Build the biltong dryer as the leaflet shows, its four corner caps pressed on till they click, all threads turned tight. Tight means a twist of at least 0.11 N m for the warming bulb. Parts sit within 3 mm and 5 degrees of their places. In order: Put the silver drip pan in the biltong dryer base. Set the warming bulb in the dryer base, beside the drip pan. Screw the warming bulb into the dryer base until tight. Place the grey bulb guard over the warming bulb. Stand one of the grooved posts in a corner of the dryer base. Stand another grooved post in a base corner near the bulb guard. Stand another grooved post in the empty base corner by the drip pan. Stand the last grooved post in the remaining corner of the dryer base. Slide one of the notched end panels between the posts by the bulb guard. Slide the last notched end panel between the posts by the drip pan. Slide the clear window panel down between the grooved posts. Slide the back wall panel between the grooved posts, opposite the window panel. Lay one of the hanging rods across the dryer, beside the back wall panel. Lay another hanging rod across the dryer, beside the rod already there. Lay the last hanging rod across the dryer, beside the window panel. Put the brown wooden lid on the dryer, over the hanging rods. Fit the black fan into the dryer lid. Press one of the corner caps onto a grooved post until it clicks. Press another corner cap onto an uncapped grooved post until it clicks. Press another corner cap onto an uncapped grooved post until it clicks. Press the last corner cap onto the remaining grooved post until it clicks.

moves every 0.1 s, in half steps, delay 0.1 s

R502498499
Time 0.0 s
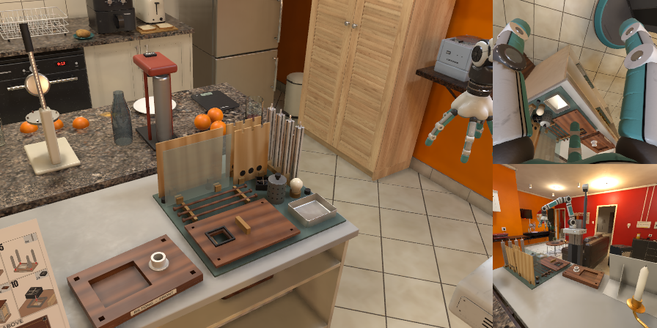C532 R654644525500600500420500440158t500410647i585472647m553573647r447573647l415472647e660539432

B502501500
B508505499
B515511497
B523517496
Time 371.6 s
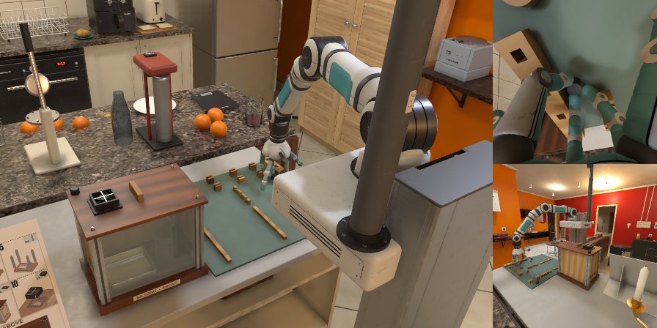C532 R534726600500600500425500566018t500484646i612463629m511513646r490515646l388464630e552590532

Ri494502505r506492495l506502505
Ri494502505l506502505
Ri494502505l506502504
Rt500510495i494502504l506502504
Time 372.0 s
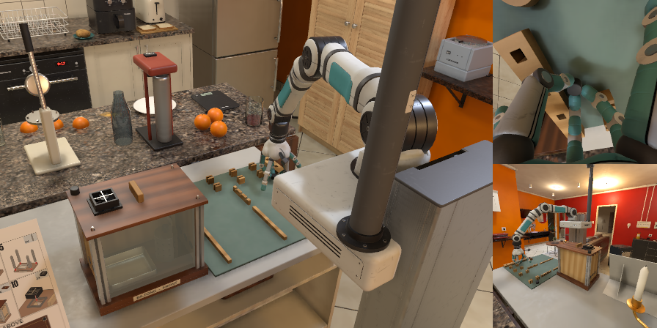C532 R534726600500600500425500566017t500485646i605466636m510513646r490514646l395466636e552590532

Ri494502504l506502504
Ri493502504l507502504
Ri493502504l507502504
Ri493502504l507502504
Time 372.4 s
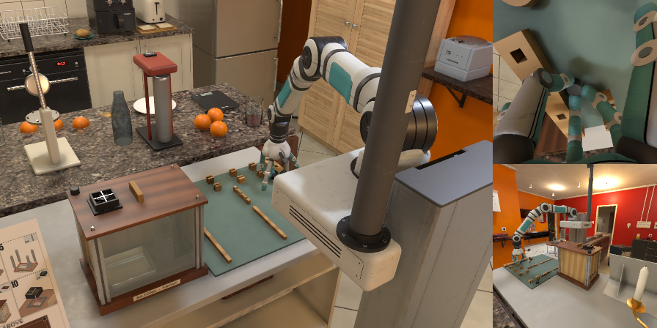C532 R534726600500600500425500566017t500484646i598468641m510513646r490514646l403468641e552590532

Ri494502503l506502503
hold
hold
R500498497
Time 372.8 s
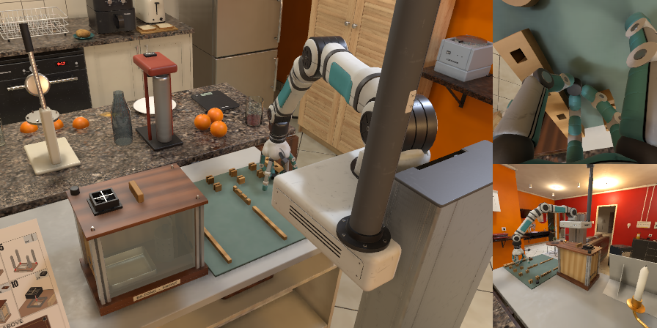C532 R534726600500600500425500566017t500484646i590471645m510513646r490514646l411471645e552590532

hold
R500498497
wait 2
R497474494
R490446490
R475426477500502500500t500511494m494492495r507491495
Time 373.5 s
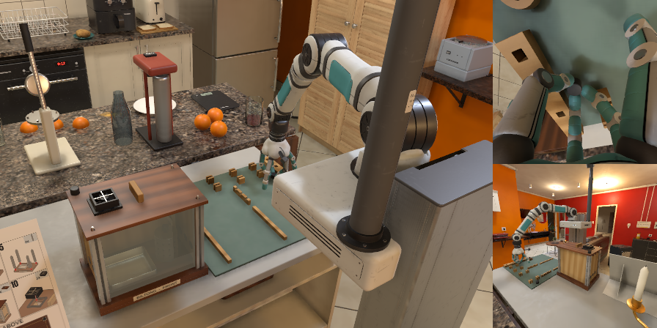C532 R533723600500600501425500566017t500484646i590471645m510513646r490514646l411471645e552588531

R462420462500506500500t500510494r506492495
R449418452500506500500t500511494
R445418448497506500500t500512493m492491494r507490493
R444422443497508500500t500514492m492490493r508489492
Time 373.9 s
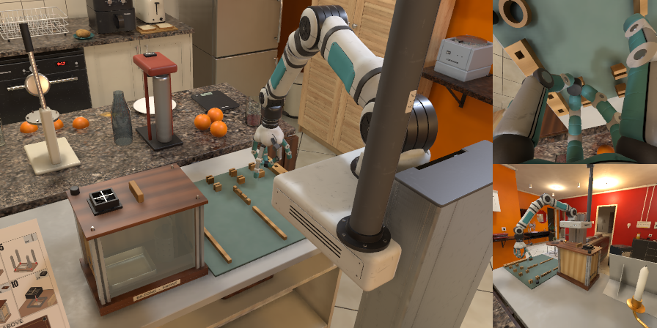C532 R524706592500600501428499569017t500485646i590471645m511513646r490515646l411471645e548570527

R442424439500508500500m491489493
R441428438500506500500
R439430436497506500500r508489493
R439434433497508500500
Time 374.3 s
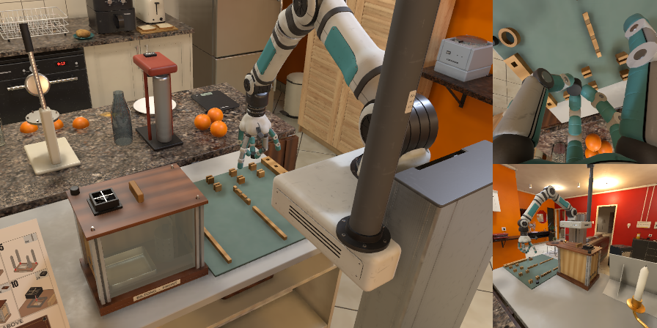C532 R511690579500600501432500573017t500485646i590471645m510512646r490514646l411471645e542554517

R439436431500508500500
R439438431500508500500
R438440429499506501500
R438444426497506500500
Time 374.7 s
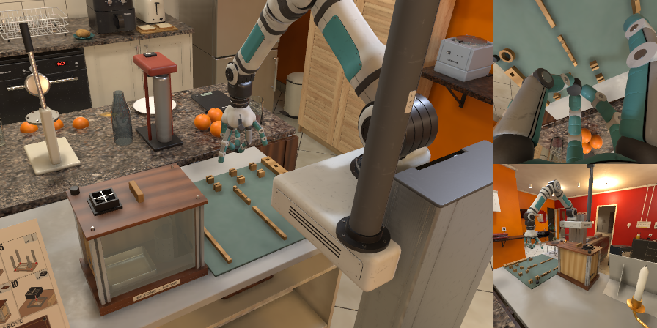C532 R497677564501600501436499577017t500485646i590471645m510512646r490514646l411471645e537542506

R439448425497508500500
R438450424499508501500
R438450424500506500500
R438452424500506500500
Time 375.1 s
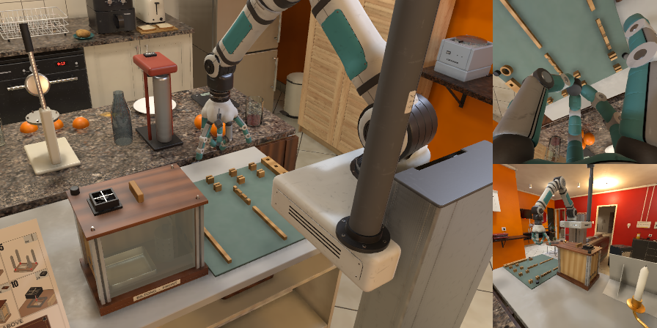C532 R483666548501600501440500580017t500485646i590471645m510512646r490514646l411471645e533533494

R437454422499506501500
R437456422499508501500
R437458422497508500500
R436462425499506501500
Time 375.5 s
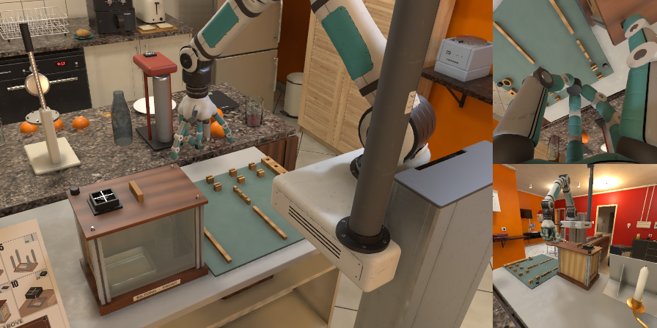C532 R469656531501600501445500583017t500485646i590471645m510512646r490514646l411471645e530528483

R439468428500506500500
R451480442500506500500
R466494458
R480512475499502501500
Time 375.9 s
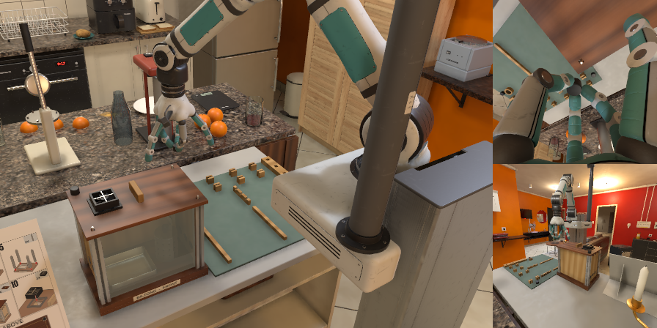C532 R456651517501600501449500586017t500485646i590471645m510512646r490514646l411471645e527527475

R490522487499502501500
R497518494
hold
hold
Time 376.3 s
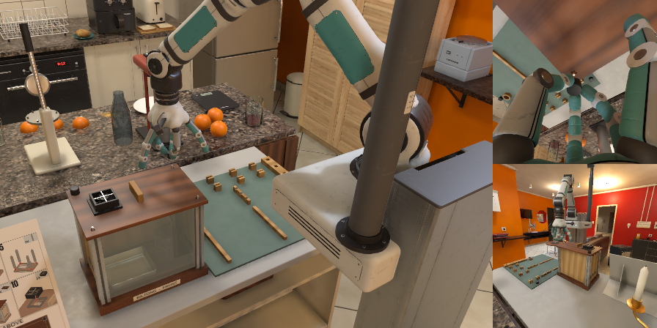C532 R453655514501600500449500586017t500485646i590471645m510512646r490514646l411471645e524529475

hold
hold
hold
R504498501
hold
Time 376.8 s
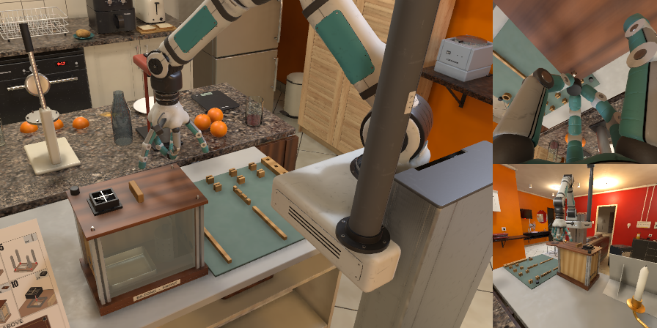C532 R453655514501600500449500586017t500485646i590471645m510512646r490514646l411471645e524529475

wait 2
R504500501t500522486i501500500m487483487r512483488l499500500
R504504501t500527480m484479482r515479483
R504508499i499500500r515478483
R504510499t500527480l501500500
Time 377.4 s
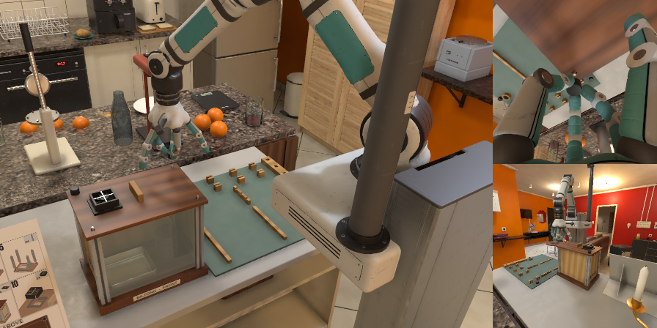C532 R454655515501600500449500586016t500485646i591471645m510511646r490514646l410471645e524529475

R503510500r515478482
R503508500
R503508500
R504510499
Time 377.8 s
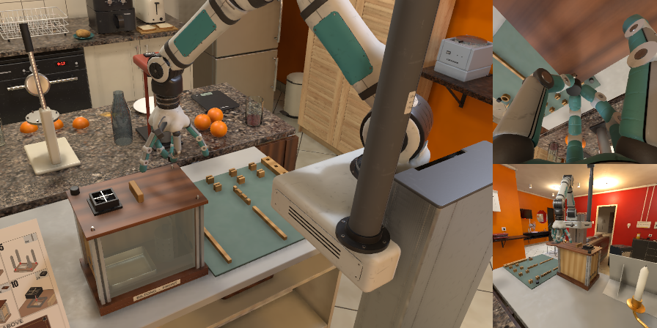C532 R454658515501600500449500586015t500485646i589471645m510511645r490514646l411471645e523530476

R504510499
R504510499
R503508500
R503508500
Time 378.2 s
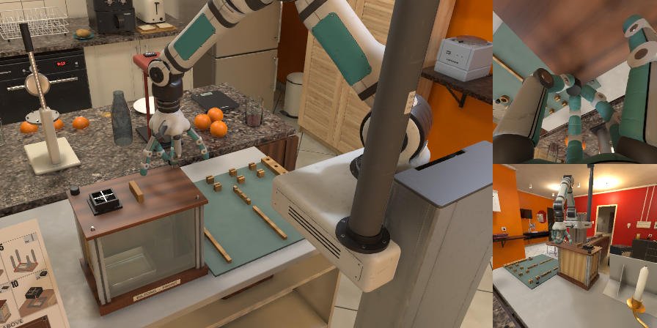C532 R454660515501600500449500586015t500485646i589471645m510511645r490514646l411471645e522531476

R503506500
R504508499
R504512499
R504514499
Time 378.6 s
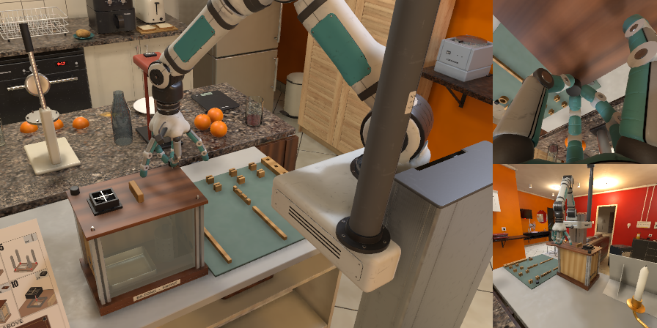C532 R454661515500600500449500586015t500485645i589471645m509511645r490514645l411471645e521532477

R503510500
R506508500
R506512500
R506516500
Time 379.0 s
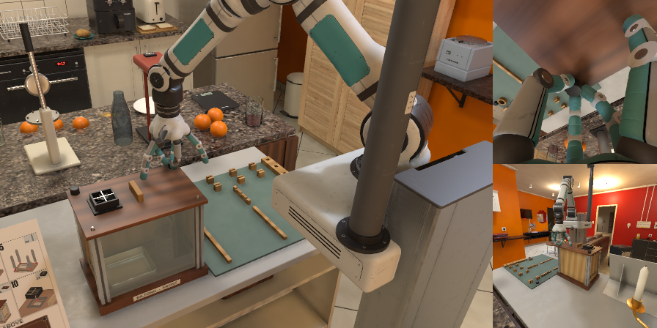C532 R454663515500600500449500586015t500485645i589471645m509511645r490514645l411471645e520533477

R504516499
R504516499
R506516500t500525482
R506516500t500527480r515479484
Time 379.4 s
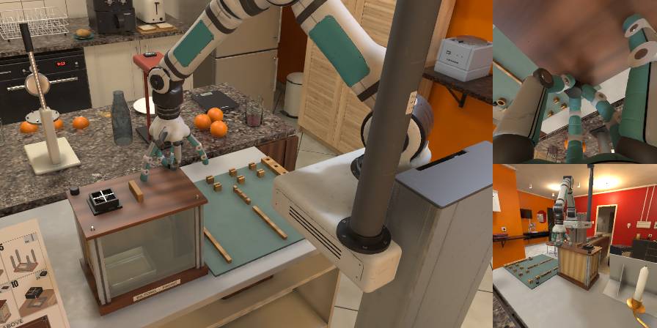C532 R453665515500600500449500586014t500486645i589471645m510511645r491514645l411471645e519534478

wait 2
R506514500t500520487m488486489r511485489
R506512500t500506497m496496498r503495498
R506510500t500499500m500500501r500500501
Rm501500500r499500500
Rt500500499m501501500r500501500
R506508500t500500499r499501500
